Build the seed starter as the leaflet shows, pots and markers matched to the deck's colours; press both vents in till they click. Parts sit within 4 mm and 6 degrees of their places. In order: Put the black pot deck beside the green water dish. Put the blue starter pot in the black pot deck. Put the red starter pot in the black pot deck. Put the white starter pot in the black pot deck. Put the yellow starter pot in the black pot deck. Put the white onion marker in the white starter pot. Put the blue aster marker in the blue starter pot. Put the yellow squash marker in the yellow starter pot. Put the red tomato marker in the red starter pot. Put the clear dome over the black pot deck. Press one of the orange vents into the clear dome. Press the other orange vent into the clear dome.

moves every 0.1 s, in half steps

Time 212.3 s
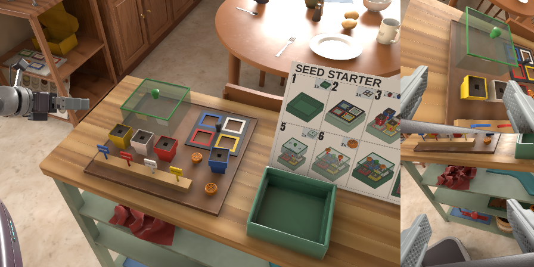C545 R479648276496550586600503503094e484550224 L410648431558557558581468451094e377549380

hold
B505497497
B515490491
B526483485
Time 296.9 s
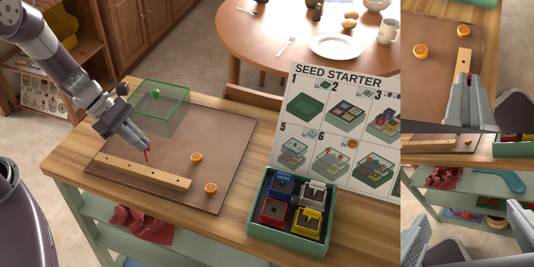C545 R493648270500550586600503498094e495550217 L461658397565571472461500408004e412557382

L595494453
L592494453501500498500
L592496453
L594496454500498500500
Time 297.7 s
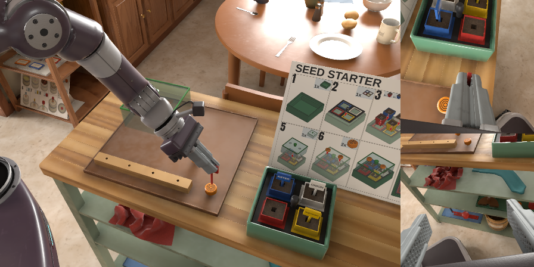C545 R493648270500550586600503498094e495550217 L503657376564572473461500408004e434558369

L594494454
L594494454500498500500
L591494455
L583494457502500501500
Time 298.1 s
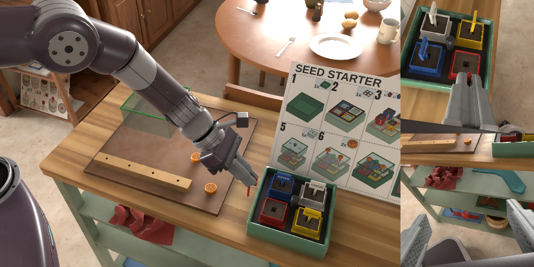C545 R493648270500550586600503498094e495550217 L524656366563573474462499408004e446560363

L565496467
L546496479
L522496490
hold
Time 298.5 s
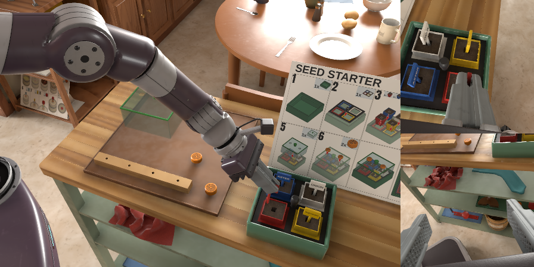C545 R493648270500550586600503498094e495550217 L532656362563573474462500408004e453562361

L499496502
hold
hold
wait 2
L496498502
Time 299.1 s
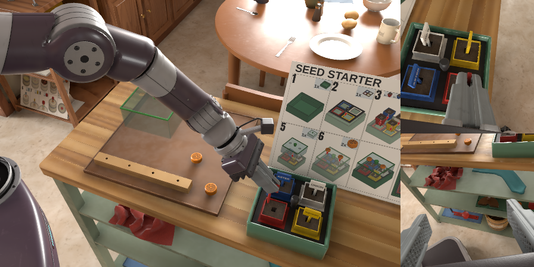C545 R493648270500550586600503498094e495550217 L533656362563573474462500408004e453562360

hold
hold
hold
L513510494
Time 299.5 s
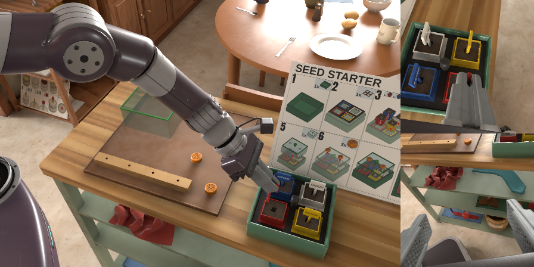C545 R493648270500550586600503498094e495550217 L533656362563573474462500408004e452562361

L528522489499498497500
L519528493
L506528499
L497530501
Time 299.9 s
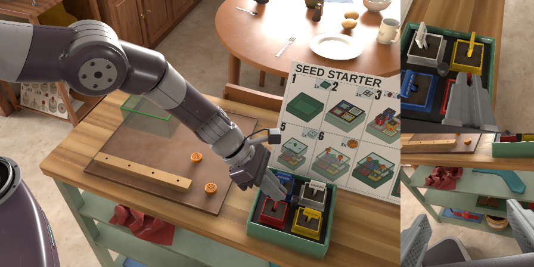C545 R493648270500550586600503498094e495550217 L537663361564573474462500407004e456568360

L496530500500500500500
L497528501
L497526501
L497514501
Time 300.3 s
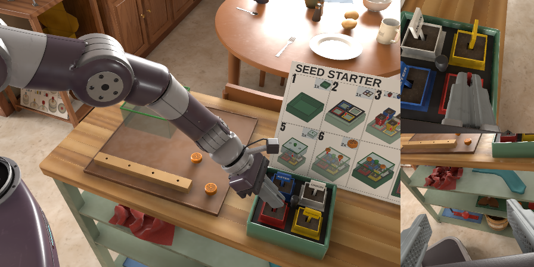C545 R493648270500550586600503498094e495550217 L537669361564573474462500407004e457574361

L497502501
hold
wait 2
L497498501500500500520
hold
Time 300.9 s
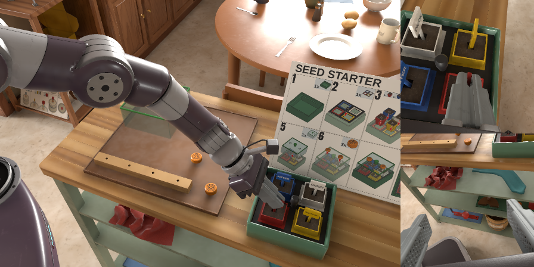C545 R493648270500550586600503498094e495550217 L537669361564573474462500407008e457574361

hold
hold
hold
hold
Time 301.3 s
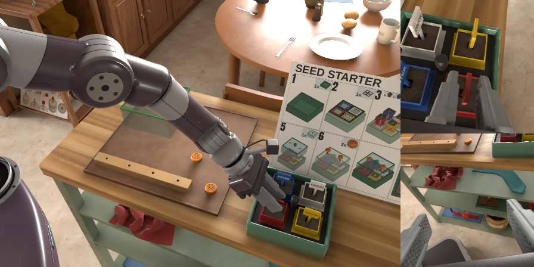C545 R493648270500550586600503498094e495550217 L536669361564573474462500407024e457574361

L491476504
L483452508
L471440520
L459438536500500500508
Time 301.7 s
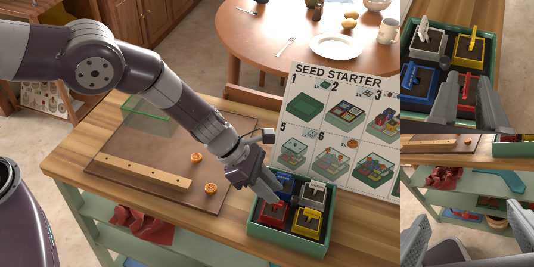C545 R493648270500550586600503498094e495550217 L533661363564573475462501407024e454567361

L446452558498496499500
L436472573499494497512
L433488583499494497500
L432498587498494499506
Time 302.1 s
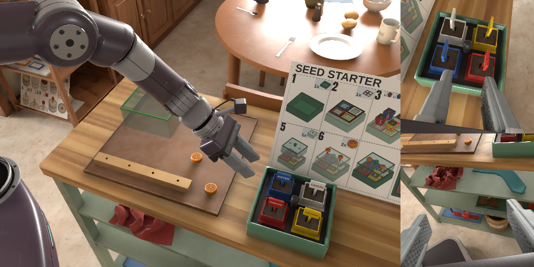C545 R493648270500550587600503498094e495550217 L521654378566571477466501406037e444560368

L432502587498494499500
L432502587499494497506
L431502586499494497500
L431502586499494497506
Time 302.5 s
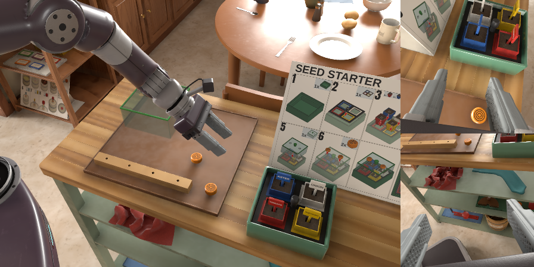C545 R493648270500550586600503498094e495550217 L506654397569569479470500405049e436560378

L431502586498494499500
L431502586498494499500
L432502585501494498500
L432502585501494498500
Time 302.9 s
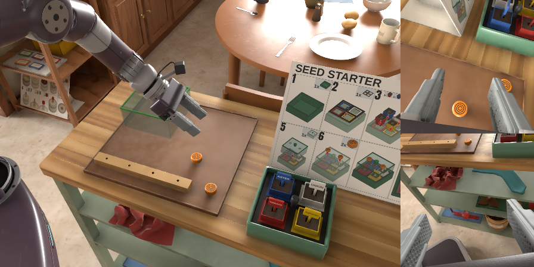C545 R493648270500550586600503498094e495550217 L492655415571568481474500403055e428562388

L432500587499492497500
L432500587499492497500
L432502585501494498500
L432502585501494498500
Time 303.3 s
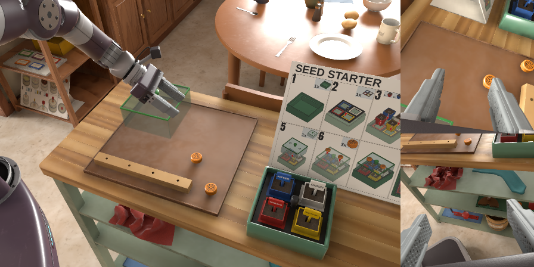C545 R493648270500550586600503498094e495550217 L477655434573566484479500402055e419567398

L432502585499494497500
L432500585499492497500
L434500581501492498500
L437500576501494498500
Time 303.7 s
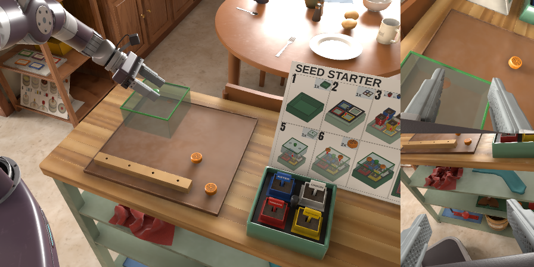C545 R493648270500550586600503498094e495550217 L463655453575565487483500401055e410575407

L451500561501494498500
L465500542
L483498520
L495498504
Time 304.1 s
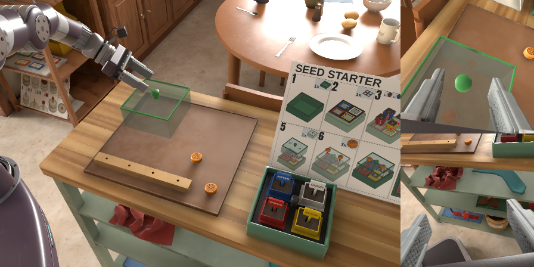C545 R493648270500550586600503498094e495550217 L455656463576564489486500401055e405582411

hold
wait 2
L498498499
hold
L499496497
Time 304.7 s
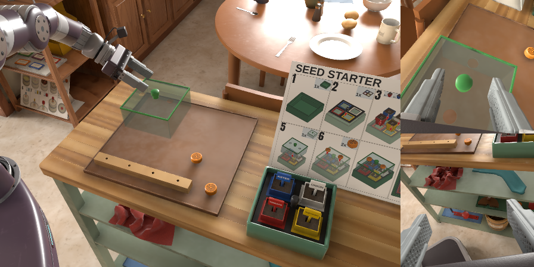C545 R493648270500550586600503498094e495550217 L455656463576564489486500401055e405582411

hold
hold
hold
L511516497
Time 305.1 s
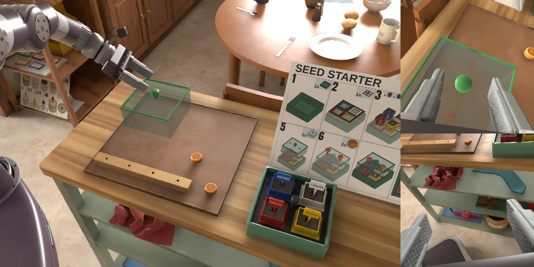C545 R493648270500550586600503498094e495550217 L455656463576564489486500401055e405582411

L524534496
L523536497
L515530498
L511528497
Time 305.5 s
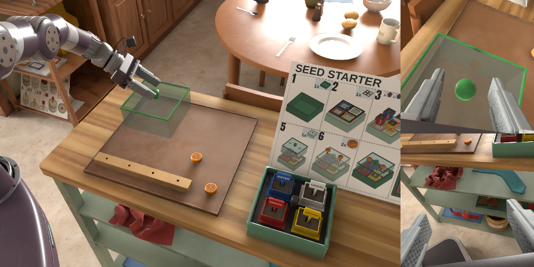C545 R493648270500550586600503498094e495550217 L460664463576564489486500401055e408588412

L507524497500498500500
L502514497
L499502497500500500500
hold
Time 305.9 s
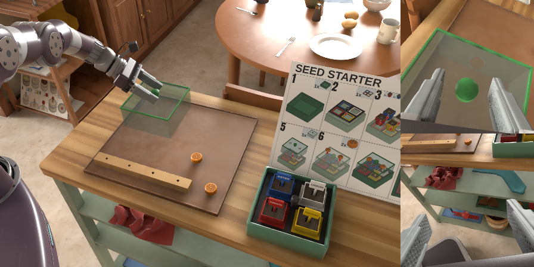C545 R493648270500550586600503498094e495550217 L461667463576564489486500401055e409591412

L498498499500500500460
L498498499500500500460
L498498499500500500476
hold
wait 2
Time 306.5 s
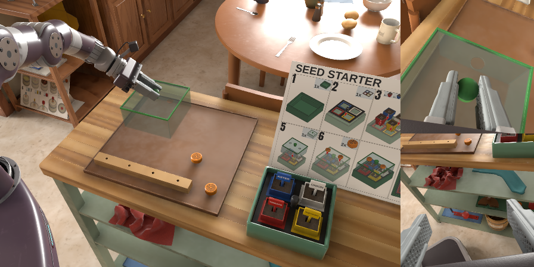C545 R493648270500550586600503498094e495550217 L461667463576564489486500401025e409592412

L498474496
L499448494
L505428489
Re499500502 L513418475e506432478
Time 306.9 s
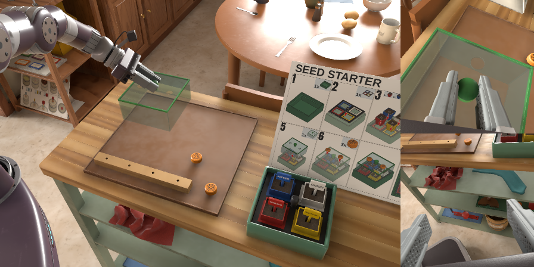C545 R493648270500550586600503498094e495550217 L462656461576564490487500401025e409583411

L524420456
L536430438
L547448423
L553464413
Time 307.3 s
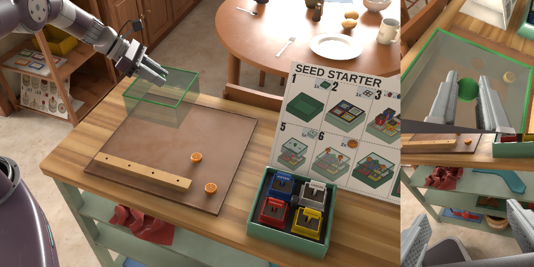C545 R493648270500550586600503498094e495550218 L470644447576565490487500401025e413566401

L555472410
L555474410
L555476410
L559478412
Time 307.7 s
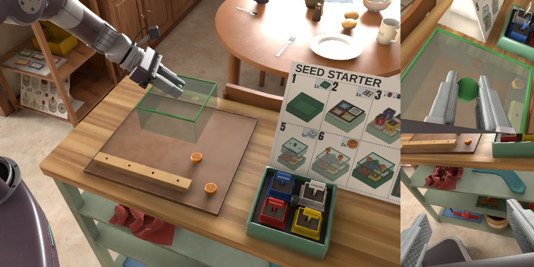C545 R493648270500550586600503498094e495550218 L483639428576565490487500401025e419555389

L562482414
L564484415
L567484417501500498500
L569486418
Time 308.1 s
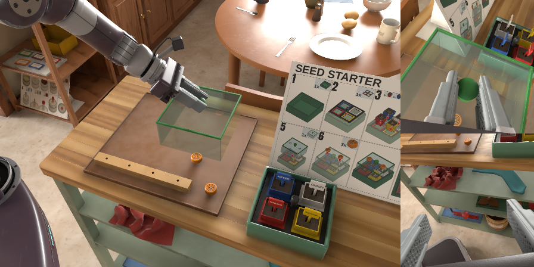C545 R493648270500550586600503498094e495550218 L498636410576565491487501401025e425550378

L571490419498500499500
L573490423
L576492427
L577494428
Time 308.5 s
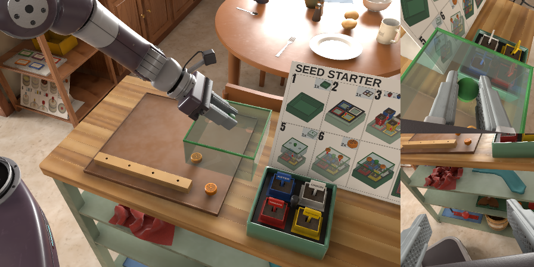C545 R493648270500550586600503498094e495550218 L515636393576565491488500401025e432549369

L581498430
L581498433
L582498435
L582500435
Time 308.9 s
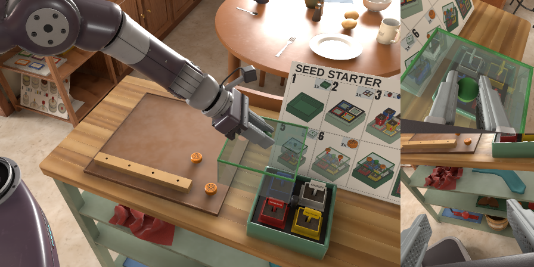C545 R493648270500550586600503498094e495550218 L533637379576565490487500401025e442552362

L581500437
L575500443
L559500454
L539498467
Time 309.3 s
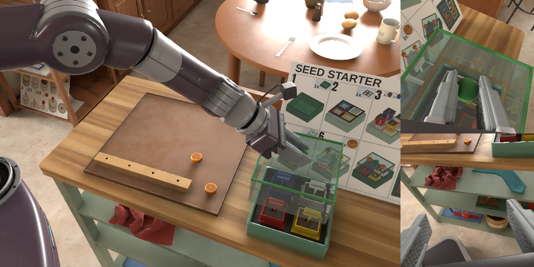C545 R494648270500550586600503498094e495550217 L548638367575565490487500401025e452556357

L518496483
L503494495
hold
hold
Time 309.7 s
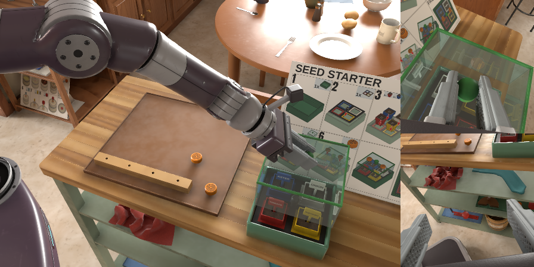C545 R493648270500550586600503498094e495550217 L550638366576564490487500401025e454557356

L499520502
L498542503500498500500
L496552502
L497550501
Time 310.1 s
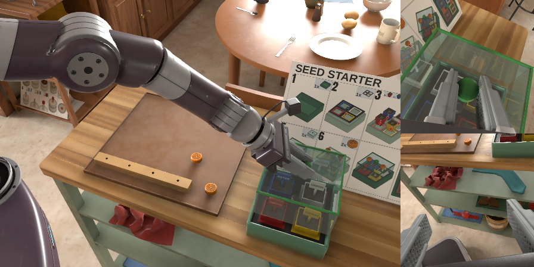C545 R493648270500550586600503498094e495550217 L550647366576565491488500401025e455564356

L494544501
L494536501
L494526501
L497520501
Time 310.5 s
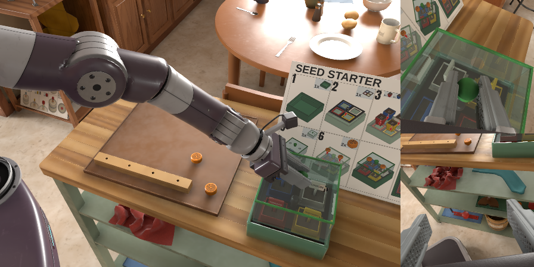C545 R493648270500550586600503498094e495550217 L550655367576565491488500401025e456571357

L496518500
L496516500
L497508501
hold
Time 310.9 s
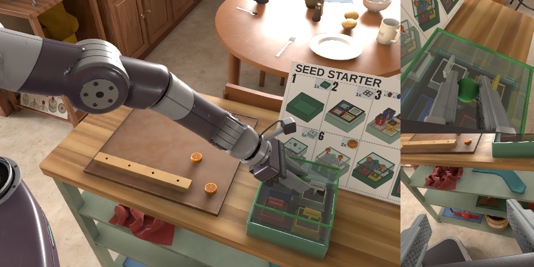C545 R493648270500550586600503498094e495550217 L550658366576564491488500401025e456574357

hold
L497500501500500500521
hold
hold
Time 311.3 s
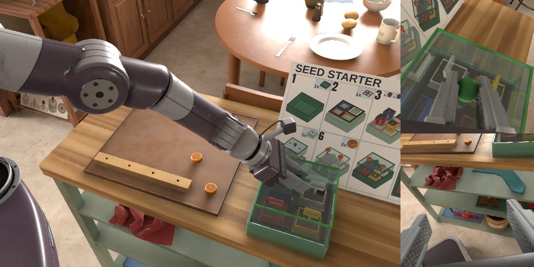C545 R493648270500550586600503498094e495550217 L550658366576564491488500401025e456574357

hold
hold
hold
hold
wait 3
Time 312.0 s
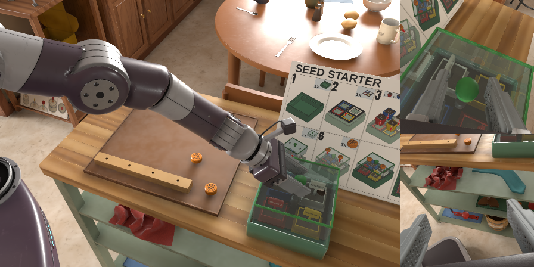C545 R493648270500550586600503498094e495550217 L550658366576565491488500401046e456574357

L496498502
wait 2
L496494502
L489474503
L478456505
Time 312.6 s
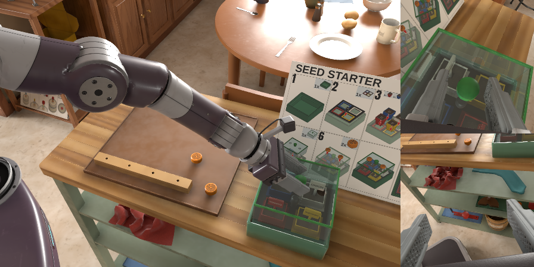C545 R493648270500550586600503498094e495550217 L549656367576564491488500401046e455572357

L451456515501504503500
L424468524501510503503
L407494532500514504500
L400516537500516507500
